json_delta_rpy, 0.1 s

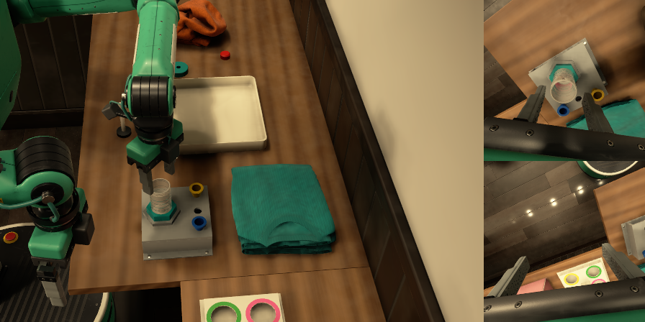R 464 -456 266, 0 0 -100, 0 100 0, 110. L 533 -159 153, 0 0 -100, 47 88 0, 56. Base. Camera 758 -985 1077, -5 69 -72, 99 11 3

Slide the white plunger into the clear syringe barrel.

{"left": {"position": {"x": -8.3, "y": 14.3, "z": 12.3}, "rotation": {"roll": 0.0, "pitch": 0.0, "yaw": 3.8}, "grip": 0.27}}
